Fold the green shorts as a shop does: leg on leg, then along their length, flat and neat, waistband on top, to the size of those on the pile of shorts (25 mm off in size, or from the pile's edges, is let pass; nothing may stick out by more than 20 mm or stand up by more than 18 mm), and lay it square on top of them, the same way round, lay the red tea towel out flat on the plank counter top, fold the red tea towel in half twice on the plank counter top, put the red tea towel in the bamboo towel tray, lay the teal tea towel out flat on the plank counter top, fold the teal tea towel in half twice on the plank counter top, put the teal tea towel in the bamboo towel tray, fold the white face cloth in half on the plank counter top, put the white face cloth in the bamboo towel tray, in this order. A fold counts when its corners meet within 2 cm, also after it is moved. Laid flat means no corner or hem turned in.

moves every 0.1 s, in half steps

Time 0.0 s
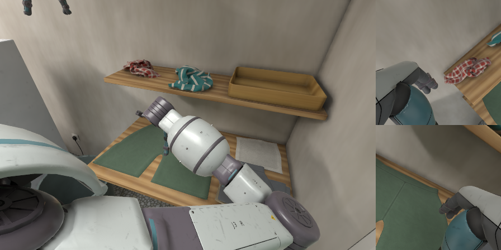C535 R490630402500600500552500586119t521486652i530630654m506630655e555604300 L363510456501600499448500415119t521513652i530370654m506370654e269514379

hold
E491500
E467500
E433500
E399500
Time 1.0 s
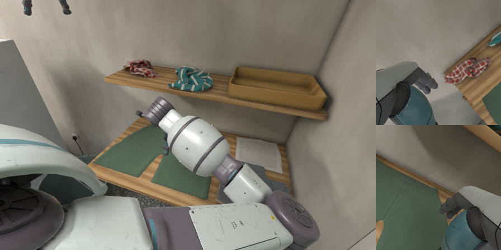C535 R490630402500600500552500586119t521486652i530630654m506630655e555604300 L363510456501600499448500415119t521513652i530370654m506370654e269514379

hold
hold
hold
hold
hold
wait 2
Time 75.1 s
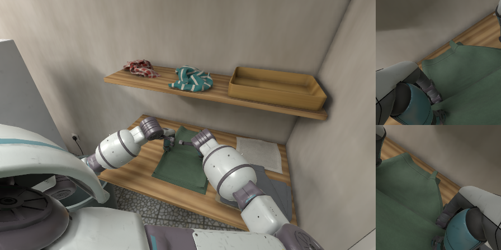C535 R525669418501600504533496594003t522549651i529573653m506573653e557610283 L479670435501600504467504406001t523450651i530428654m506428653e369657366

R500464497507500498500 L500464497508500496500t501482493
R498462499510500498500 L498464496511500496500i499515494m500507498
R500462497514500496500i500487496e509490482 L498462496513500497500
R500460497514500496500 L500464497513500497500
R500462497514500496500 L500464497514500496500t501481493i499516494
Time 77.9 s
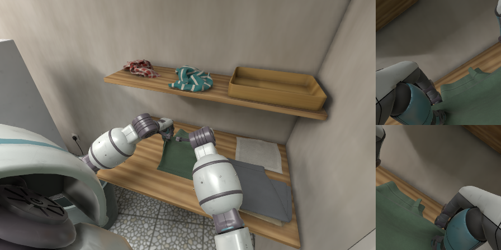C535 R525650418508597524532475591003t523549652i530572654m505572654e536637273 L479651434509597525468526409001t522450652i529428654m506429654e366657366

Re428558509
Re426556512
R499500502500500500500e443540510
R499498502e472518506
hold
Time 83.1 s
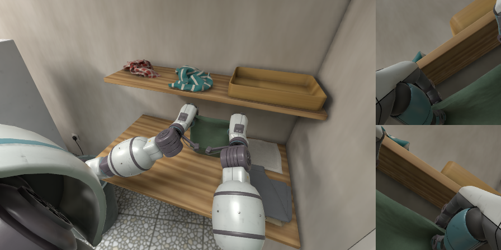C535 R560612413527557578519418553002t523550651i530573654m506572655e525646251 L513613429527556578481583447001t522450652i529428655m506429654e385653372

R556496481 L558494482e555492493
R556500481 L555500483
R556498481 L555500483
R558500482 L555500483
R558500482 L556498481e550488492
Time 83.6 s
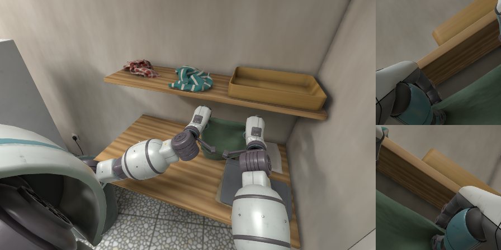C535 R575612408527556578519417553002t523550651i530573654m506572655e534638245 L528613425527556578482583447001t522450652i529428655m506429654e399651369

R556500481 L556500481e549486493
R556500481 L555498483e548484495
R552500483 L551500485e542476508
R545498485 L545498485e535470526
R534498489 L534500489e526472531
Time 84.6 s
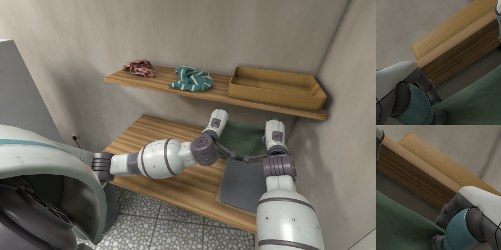C535 R590612403527556578519417553002t523550651i530573654m506572655e544627239 L543613419527556578482583447001t522450652i529428655m506429654e413642374

hold
hold
hold
hold
hold
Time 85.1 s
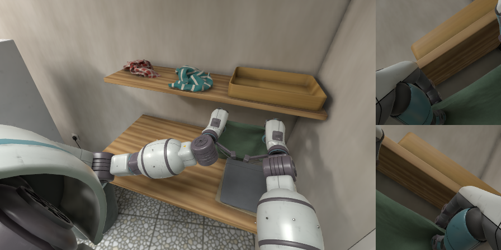C535 R590612403527556578519417553002t523550651i530573654m506572655e544627239 L543613419527556578482583447001t522450652i529428655m506429654e413642374

hold
hold
hold
hold
hold
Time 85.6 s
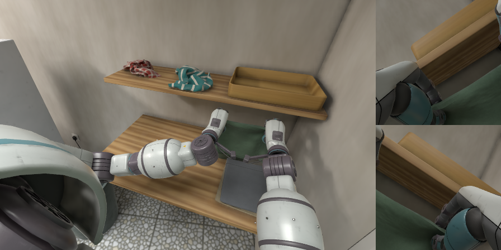C535 R590612403527556578519417553002t523550651i530573654m506572655e544627239 L543613419527556578482583447001t522450652i529428655m506429654e413642374

hold
hold
hold
hold
hold
hold
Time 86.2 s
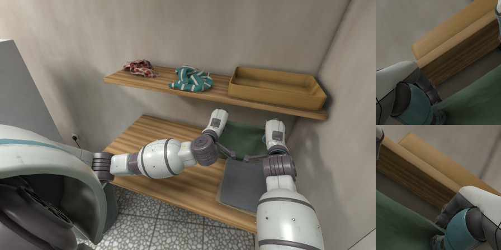C535 R590612403527556578519417553002t523550651i530573654m506572655e544627239 L543613419527556578482583447001t522450652i529428655m506429654e413642374

hold
hold
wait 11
R500500500
Re492508504
Re484520510
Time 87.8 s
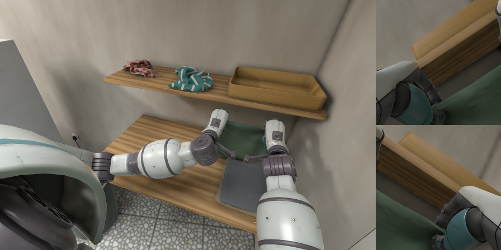C535 R590612403527556578519417553002t523550651i530573654m506572655e543627239 L543613419527556578482583447001t522450652i529428655m506429654e413642374

Re476528514
Re473532517
R500498500500500500500e472532519
Re470534522 L500500500
Re464538525
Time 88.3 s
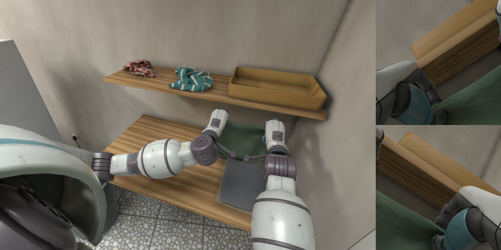C535 R590612403527556578519417553002t523550651i530573654m506572655e537635243 L543613420527556578482583447001t522450652i529428655m506429654e413642374

R498498499e461540530
Re457542534
R499498502e452544541
Re447544547
Re442546553
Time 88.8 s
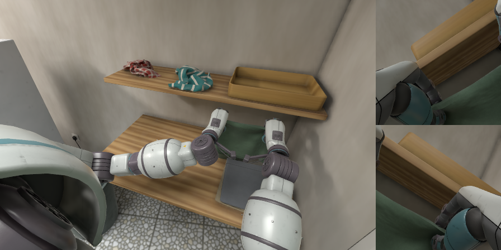C535 R590612403527556578519417553002t523550651i530573654m506572655e525646252 L543613420527556578482583447001t522450652i529428655m506429654e413642374

Re435546561
Re432544568
R499496502e436536569
Re458520546
hold
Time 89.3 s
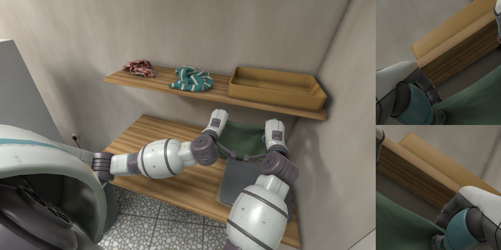C535 R590612404527556578519417553002t523550651i530573654m506572655e511655267 L543613420527556578482583447001t522450652i529428655m506429654e413642374

hold
R500502497
hold
hold
hold
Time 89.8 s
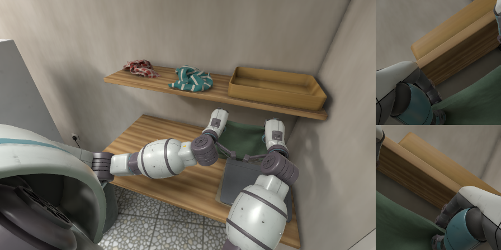C535 R590612403527556578519417553002t523550651i530573654m506572655e510655267 L543613420527556578482583447001t522450652i529428655m506429654e413642374

hold
hold
hold
R507498498 L507498498e507494508
R515500494 L517500495e513486516
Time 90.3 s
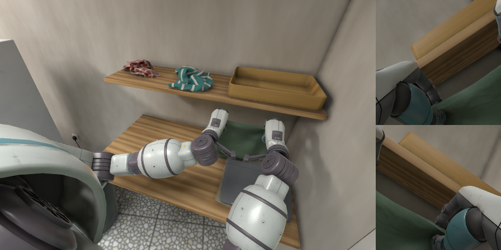C535 R590612403527556578519417553002t523550651i530573654m506572655e511655267 L544613419527556578482583447001t522450652i529428655m506429654e413642374

R528500491 L526500493e521474525
R534502489 L534500489e527464530
R541500487e529484490 L541500487e534458528
R545502485e530482488 L545502485e540456524
R548502485e532482490 L545502485e541454523
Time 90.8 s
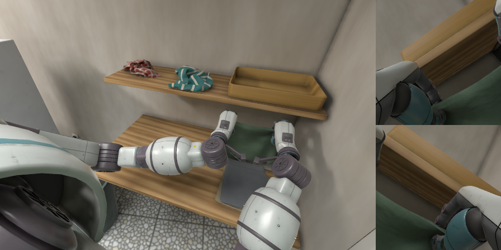C535 R600613400527556578519417553002t523550651i530573654m506572655e517651264 L553614417527556579482583448001t522450652i529428655m506429654e421633381

R545502485e532482490 L545500485e542454521
R541502487e528484491 L543502486e540456517
R537500489e522486495 L537500489e536456516
R529500490e517488498 L529500493e527464514
R521500494e511492499 L521500494e521474509
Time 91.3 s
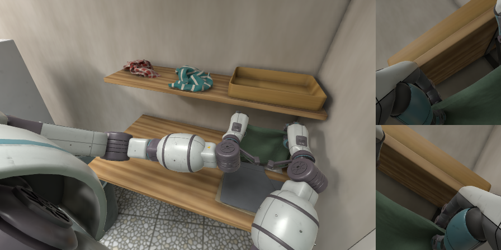C535 R609613398527556578519417553002t523550651i530573654m506572655e523647262 L562614414527555579482583448001t522450652i529428655m506429654e431622385

Re506496499 L509500495e509486505
R504496498
hold
L499500502
hold
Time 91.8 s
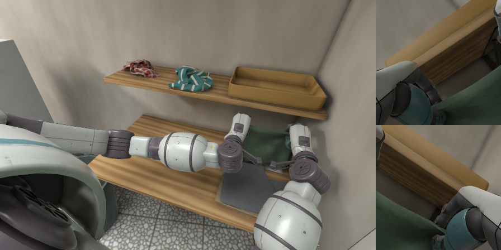C535 R611613397527556578519417553002t523550651i530573654m506572655e524647262 L564614413527556578482583447001t522450652i529428655m506429654e432620386

hold
hold
hold
hold
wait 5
R500500500 L500500500
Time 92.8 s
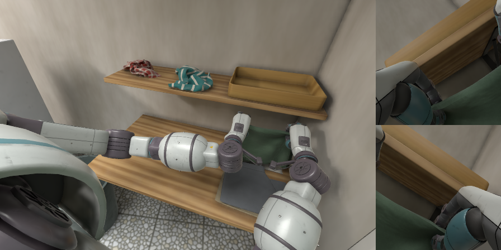C535 R611613397527556578519417553002t523550651i530573654m506572655e524647262 L564614413527556578482583447001t522450652i529428655m506429654e432620386

R500506503 L500506503e501494506
R501514506 L502514504e501488511
R502524504 L502524504e502482517
R498530499 L500532497e500484516
R494536485 L496538486e498496506
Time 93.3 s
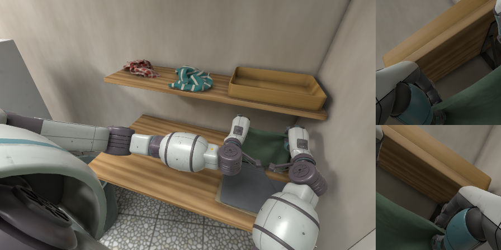C535 R612618398528556578519417553002t523550651i530573654m506572655e523648262 L565619414527556579482583448001t522449652i529428655m506429654e432617388

R490538474 L492536475e495512493
R489538466 L488536464e494520485
R488532464 L487532462e494520485
R486530463500498500500 L487532462
R485534462 L486534463
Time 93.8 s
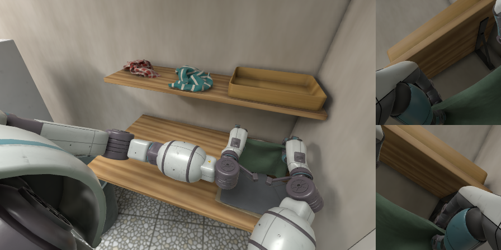C535 R609627390527556578519417553002t523550651i530573654m506572655e518651254 L562628406527556579482583447001t522449652i529428655m506429654e431621385

R487530462 L487530462
R487528462 L487528462
R486528460 L487528462
R486530460 L486530463e497514485
R486532463 L486532463
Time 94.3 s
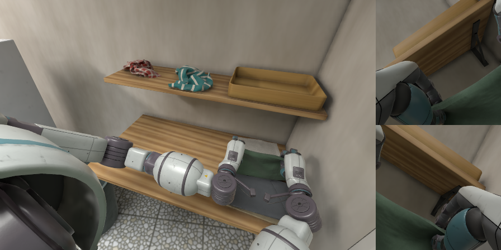C535 R605635379527556578519417553002t523550651i530573654m506572655e511654245 L558636396527556578482583447001t522449652i529428655m506429654e430626381

R488532464 L488532464
R489532466 L488534464
R488534467 L489534466
R488532470 L490532468
R490528474 L490528474e497512487
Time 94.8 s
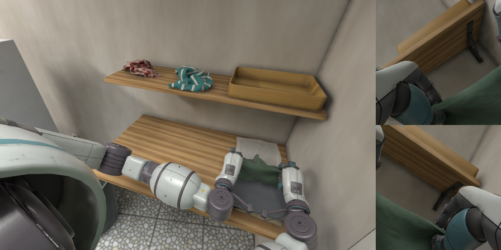C535 R602643370527556578518417553002t523550651i530573654m506572655e503657240 L555644387527556579482583447001t522449652i529428655m506429654e428631376

R492522481 L494522479e499506492
R494516485 L496514486
R498508493 L498508490
R500502497
L500500500
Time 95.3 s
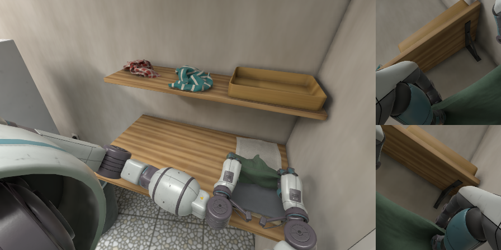C535 R601647367527556578518417553002t523550651i530573654m506572655e500658239 L554648383527556579482583447001t522449652i529428655m506429654e428633374

R500500500
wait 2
R500504497 L500504497
R498508493 L498508493
R496514489 L494514488
R494516485 L494516485
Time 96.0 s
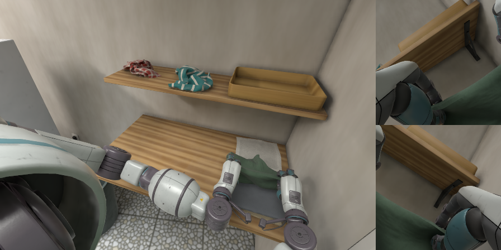C535 R600648366527556578518417553002t523550651i530573654m506572655e498658239 L554649382527556579482583447001t522449652i529428655m506429654e428633373

R492520481 L494522482
R492524478 L494524479
R492526478 L492524478
R494524479 L492524478
R494522479 L491526480e492520478
